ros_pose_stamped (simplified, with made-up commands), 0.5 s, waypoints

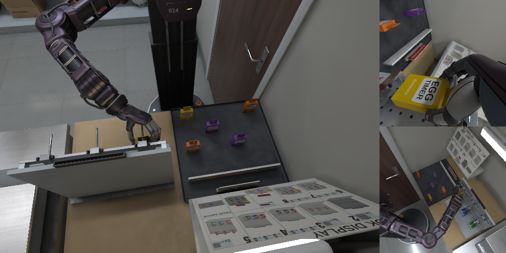R 611 -206 1179, 66 -2 -75, 4 100 1, 48, tips 12 9 104, 18 70 105, 4 71 105, -11 64 102, -22 66 92. Base. Camera 887 -150 1768, -44 13 -89, 21 98 4
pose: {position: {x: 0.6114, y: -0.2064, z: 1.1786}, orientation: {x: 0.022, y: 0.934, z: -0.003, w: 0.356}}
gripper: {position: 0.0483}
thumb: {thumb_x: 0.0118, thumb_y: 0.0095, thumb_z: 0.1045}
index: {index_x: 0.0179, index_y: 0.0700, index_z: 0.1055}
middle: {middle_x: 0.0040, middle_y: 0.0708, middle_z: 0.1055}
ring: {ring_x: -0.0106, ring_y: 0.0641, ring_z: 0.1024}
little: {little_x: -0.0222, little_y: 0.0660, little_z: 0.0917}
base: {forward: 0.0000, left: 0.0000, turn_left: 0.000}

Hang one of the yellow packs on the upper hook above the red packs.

pose: {position: {x: 0.6118, y: -0.2065, z: 1.1786}, orientation: {x: 0.023, y: 0.935, z: -0.003, w: 0.355}}
gripper: {position: 0.0627}
thumb: {thumb_x: 0.0118, thumb_y: -0.0005, thumb_z: 0.1045}
index: {index_x: 0.0178, index_y: 0.0786, index_z: 0.1059}
middle: {middle_x: 0.0040, middle_y: 0.0791, middle_z: 0.1060}
ring: {ring_x: -0.0106, ring_y: 0.0773, ring_z: 0.1024}
little: {little_x: -0.0231, little_y: 0.0782, little_z: 0.0906}
base: {forward: 0.0003, left: 0.0001, turn_left: 0.000}
